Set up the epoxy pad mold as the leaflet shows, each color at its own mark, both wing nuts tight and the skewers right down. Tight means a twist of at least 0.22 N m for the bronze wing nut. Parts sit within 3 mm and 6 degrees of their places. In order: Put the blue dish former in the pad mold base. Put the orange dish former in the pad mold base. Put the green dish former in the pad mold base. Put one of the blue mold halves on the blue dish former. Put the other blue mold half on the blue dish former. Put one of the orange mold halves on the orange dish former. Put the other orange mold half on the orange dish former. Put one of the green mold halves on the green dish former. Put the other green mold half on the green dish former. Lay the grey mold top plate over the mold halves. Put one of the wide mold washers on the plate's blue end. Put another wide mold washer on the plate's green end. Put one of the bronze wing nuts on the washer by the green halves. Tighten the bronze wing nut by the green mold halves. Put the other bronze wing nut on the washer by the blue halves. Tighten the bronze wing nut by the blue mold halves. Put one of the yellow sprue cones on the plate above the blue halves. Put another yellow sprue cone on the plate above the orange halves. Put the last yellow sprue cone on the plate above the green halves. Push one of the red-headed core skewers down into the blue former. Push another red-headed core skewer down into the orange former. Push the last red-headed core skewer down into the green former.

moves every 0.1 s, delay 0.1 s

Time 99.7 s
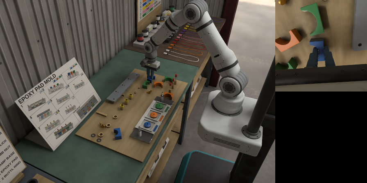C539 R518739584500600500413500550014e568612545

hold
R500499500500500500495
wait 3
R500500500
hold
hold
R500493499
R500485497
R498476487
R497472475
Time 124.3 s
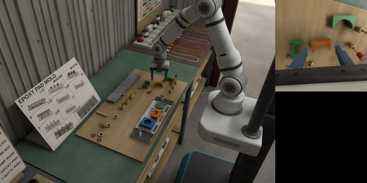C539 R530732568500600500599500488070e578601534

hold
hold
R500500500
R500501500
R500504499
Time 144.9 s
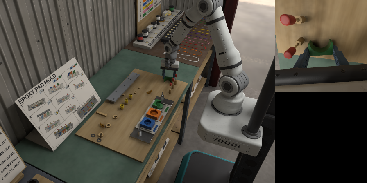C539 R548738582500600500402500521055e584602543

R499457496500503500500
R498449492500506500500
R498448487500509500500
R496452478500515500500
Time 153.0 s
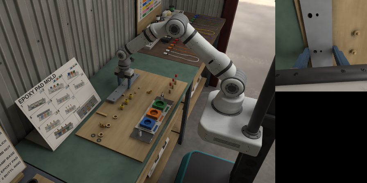C539 R477741563498600495590500457056e546627536

hold
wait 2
R500493500
R501484499500499501500
R503470494500493501500
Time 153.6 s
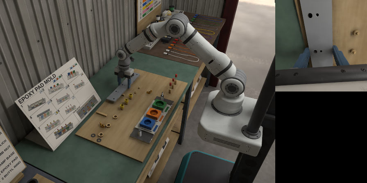C539 R477737563497600495591501458056e547625536

R508460488500485500500
R512461480500475500500
R516471474500467500500
R518482471501463499500
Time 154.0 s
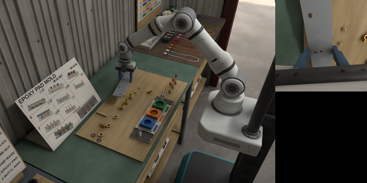C539 R481724556499600495599501489056e555615530

R518490471501462499500
R518496471500463500500
R518498471500463500500
R519499471500463500500
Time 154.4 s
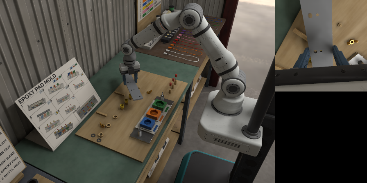C539 R489722544501600496591500542056e560609523

R518499470500462500500
R518499471500462501500
R518498471500463501500
R518499471500463500500
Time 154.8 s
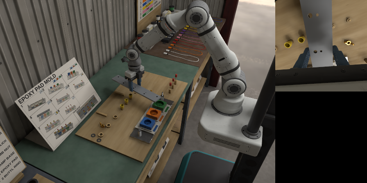C539 R497721530502600498550500587056e565604517

R518499471500463500500
R517499471500462501500
R518499471500462501500
R518499471500463501500
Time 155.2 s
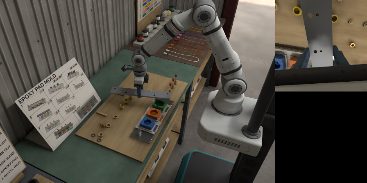C539 R504721520502600500503500600056e571600511

R518499471500463500500
R517499471499463500500
R518499471499462500500
R518499471499462501500
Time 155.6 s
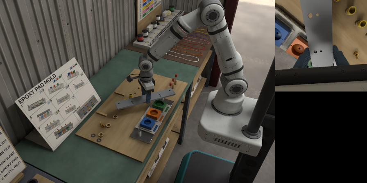C539 R511722508501600501451500587056e576597506

R517499471499463501500
R516500473499467500500
R513501477499471500500
R510501484499479500500
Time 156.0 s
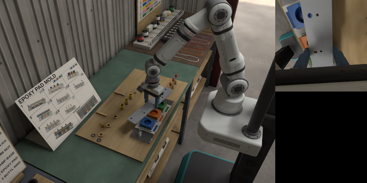C539 R518722497500600500416500554056e581595501

R506500490500487500500
R503500496
hold
hold
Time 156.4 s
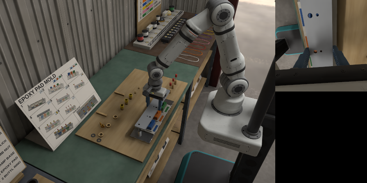C539 R519722494500600500410500544056e582595500

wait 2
R500502500500499500500
R501504501
R501505501
R501505501
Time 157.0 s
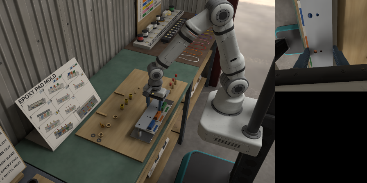C539 R519723494500600500410500543056e581596500

R500505500
R500505500
R500504500
R500505500
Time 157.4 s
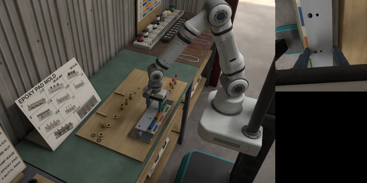C539 R520726494500600500410500543056e579596500

R500505500
R500505500
R501505500
R501505500
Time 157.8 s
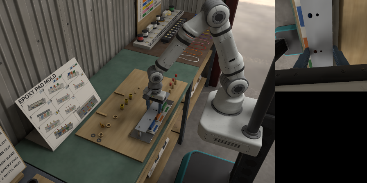C539 R519728494500600500410500543056e577597500

R500505500
R500505500
R500504500
R501502500
